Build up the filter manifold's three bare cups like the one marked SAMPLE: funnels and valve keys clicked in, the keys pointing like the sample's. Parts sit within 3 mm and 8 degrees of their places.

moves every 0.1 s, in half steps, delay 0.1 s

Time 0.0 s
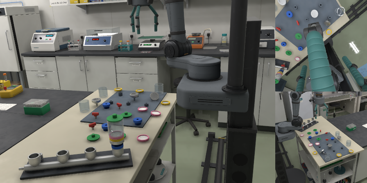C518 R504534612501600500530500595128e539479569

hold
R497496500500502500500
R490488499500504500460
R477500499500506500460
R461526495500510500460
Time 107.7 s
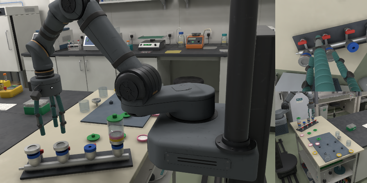C518 R416603476500600500579500561067e458495452

hold
B500497500
B500491500
B500482500
B500473499
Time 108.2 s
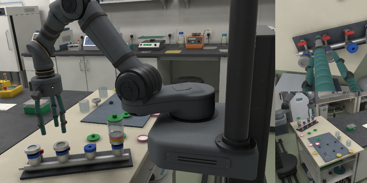C518 R417603478500600500579499561067e458495453

B499464499
B499456499
R502498501 B499448499
B499442499
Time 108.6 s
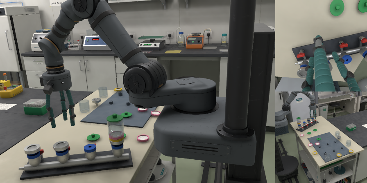C518 R423603497501600500580499560067e465495473

B499438499
B499435499
B499432499
B499430499
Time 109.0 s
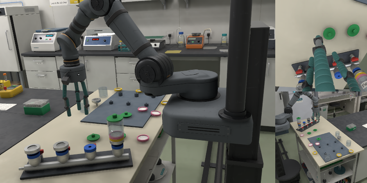C518 R432603524500600500580500560067e474495500

B499431498
B499431498
B500435499
B500439499
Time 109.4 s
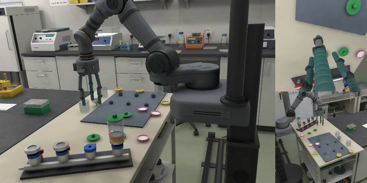C518 R441603550500600500580500560067e481495522

B499444499
B500450499
B500457499
B499465499
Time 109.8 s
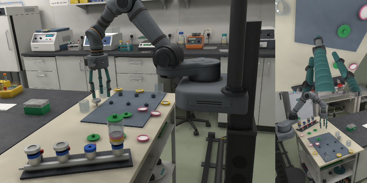C518 R448603573500600500580500560067e489495546

B500474500
R500500497502500501500 B500483500
B500492500
hold
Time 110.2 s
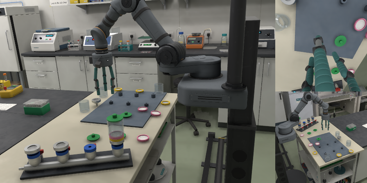C518 R452603583500600500580500559067e493495557

hold
hold
hold
hold
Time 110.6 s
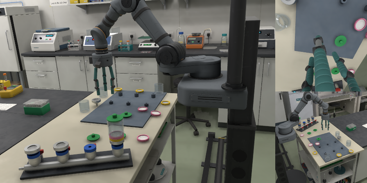C518 R452603582500600500580500560067e493495557

hold
hold
R498490506
R491482516500502500500
R479492540500504500500
